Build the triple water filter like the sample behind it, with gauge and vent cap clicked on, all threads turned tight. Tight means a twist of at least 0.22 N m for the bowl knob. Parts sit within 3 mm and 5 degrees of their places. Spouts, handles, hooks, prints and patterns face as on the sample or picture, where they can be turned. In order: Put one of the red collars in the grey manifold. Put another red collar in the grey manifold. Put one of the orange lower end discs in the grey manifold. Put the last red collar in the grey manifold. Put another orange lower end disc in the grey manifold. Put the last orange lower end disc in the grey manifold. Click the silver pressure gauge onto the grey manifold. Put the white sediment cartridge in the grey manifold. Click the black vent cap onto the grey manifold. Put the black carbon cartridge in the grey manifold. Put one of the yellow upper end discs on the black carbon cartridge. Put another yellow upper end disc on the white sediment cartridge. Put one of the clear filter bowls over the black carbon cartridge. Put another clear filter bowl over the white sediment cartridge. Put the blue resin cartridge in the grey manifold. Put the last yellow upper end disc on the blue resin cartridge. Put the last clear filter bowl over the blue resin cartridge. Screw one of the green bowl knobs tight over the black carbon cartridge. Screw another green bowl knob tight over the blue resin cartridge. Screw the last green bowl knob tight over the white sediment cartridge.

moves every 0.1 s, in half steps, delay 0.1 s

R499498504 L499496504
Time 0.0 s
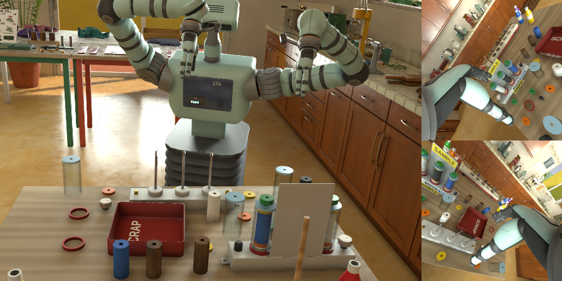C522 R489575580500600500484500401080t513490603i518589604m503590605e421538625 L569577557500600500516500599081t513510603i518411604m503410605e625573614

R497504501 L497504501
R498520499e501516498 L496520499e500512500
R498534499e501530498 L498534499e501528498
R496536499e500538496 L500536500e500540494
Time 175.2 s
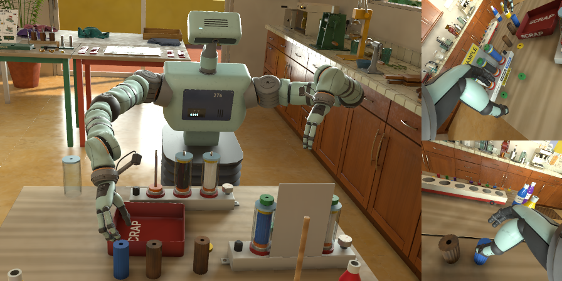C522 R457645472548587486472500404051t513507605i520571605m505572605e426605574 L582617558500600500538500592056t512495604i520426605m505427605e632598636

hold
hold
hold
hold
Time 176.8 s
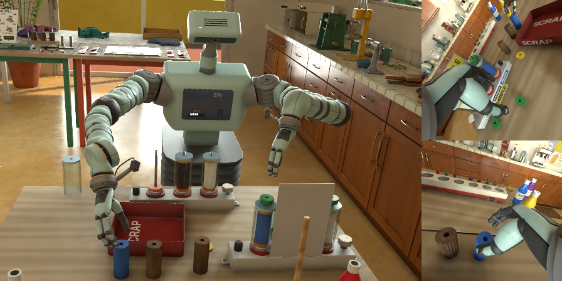C522 R456651472548587486472500404051t513507605i520571605m505572605e426608574 L551634535500600501535499594056t512495604i520426605m505426605e612610606

L420548446498496499500
L420550446
L422550447497498501500
L423552448497496501500
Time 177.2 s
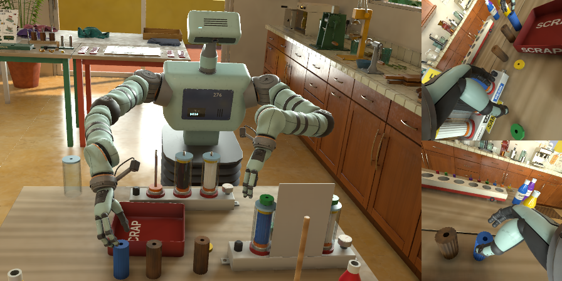C522 R456651472548587486472500404051t513507605i520571605m505572605e426608574 L534646522500600501533499594056t512495604i520426605m505426605e594616595

L423552448
L423554450497496501500
L426558451
L432558453
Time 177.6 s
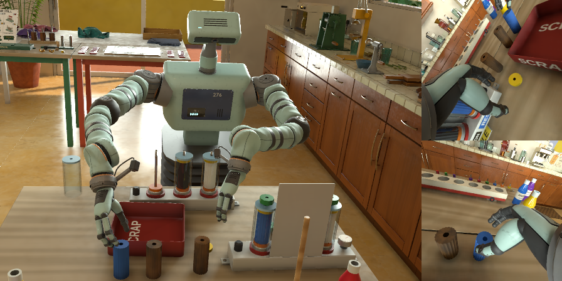C522 R456651472548587486472500404051t513507605i520571605m505572605e426608574 L517658510500600501530499595056t512495604i520426605m505426605e572620589

L442560461496496499500
L464552476
L486540493
L499520502
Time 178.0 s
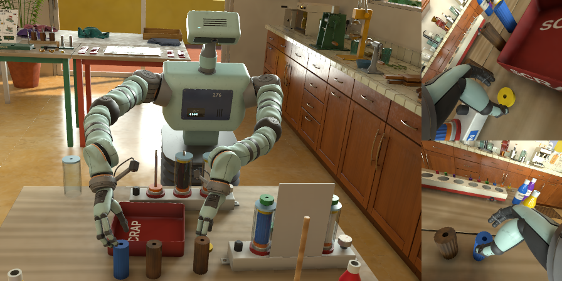C522 R456651472548587486472500404051t513507605i520571605m505572605e426608574 L507670503501600501529499596056t512495604i520426605m505426605e553622589

L505504504
hold
hold
hold
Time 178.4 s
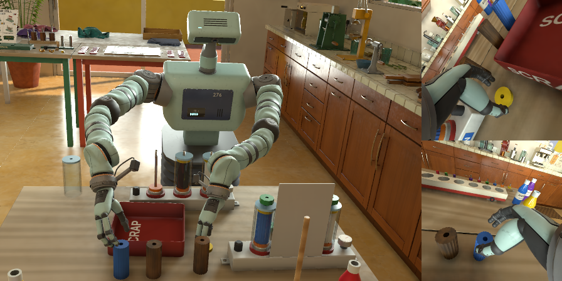C522 R456651472548587486472500404051t513507605i520571605m505572605e426608574 L508672503501600500528500596056t512495604i520426605m505426605e553622589

hold
hold
L505494508
hold
hold
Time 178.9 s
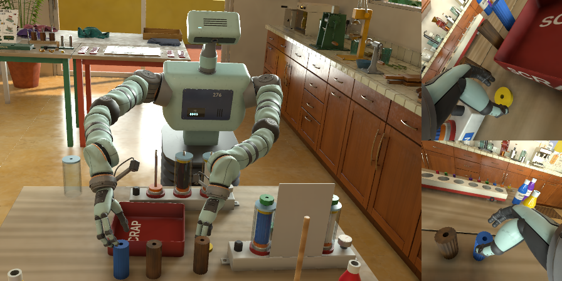C522 R456651472548587486472500404051t513507605i520571605m505572605e426608574 L508671503501600500528500596056t512495604i520426605m505426605e554622589

hold
R504512506
R506528507t500502500i500497500m500497500
R506532507t500505500i500495500m500495500
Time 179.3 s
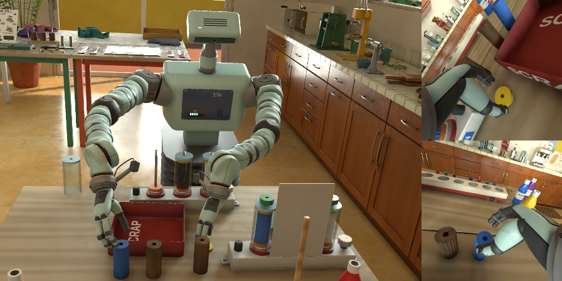C522 R456654472548587486472500404051t513507605i520571605m505572605e427610574 L508671503501600500528500596056t512495604i520426605m505426605e554622589

R504528506i500495500m500495500
R502514505t500505500i500495500m500495500
R502500507t500504500i500495500m500495500
Rt500504500i500495500m500495500
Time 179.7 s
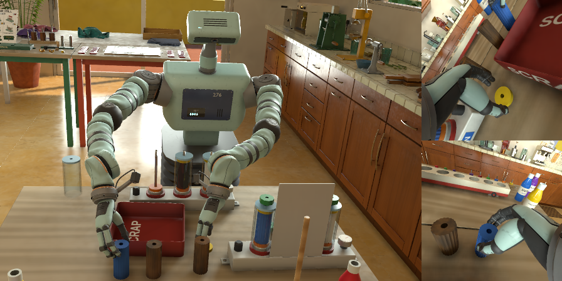C522 R457659472548587486472500404041t513512605i520565605m505566605e428613574 L508671503501600500528500596056t512495604i520426605m505426605e554622589

Rt500504500i500495500m500495500
Rt500504500i500495500m500495500
Rt500499500i500495500m501500500
Ri500498500m500501500
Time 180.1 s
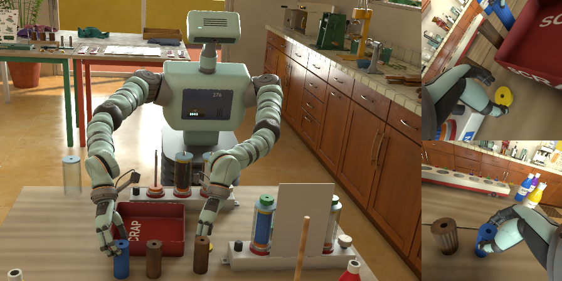C522 R457659472548587486472500404033t513514605i520560605m505561606e428613574 L508671503501600500528500596056t512495604i520426605m505426605e554622589

Rt500510498i499497499m500496498
Rt501520496i499494498m499491497
R504490508t501516497i499495499m500493498
R503470510500498500500t501516496i499493498m500492498
